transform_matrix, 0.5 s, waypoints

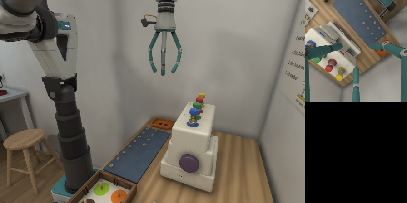R 519 -33 380, -1 0 -100, -10 100 0, 70, tips 0 -41 199, 36 20 199, -36 20 199. Base. Camera 615 -671 500, -20 91 -36, 98 22 1
matrix: -0.995 -0.098 -0.005 0.519 -0.098 0.995 -0.003 -0.033 0.005 -0.002 -1.000 0.380; gripper: 0.070; thumb: 0.000 -0.041 0.199; index: 0.036 0.020 0.199; middle: -0.036 0.020 0.199
base: 0.000 0.000 0.000

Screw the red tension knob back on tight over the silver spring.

done
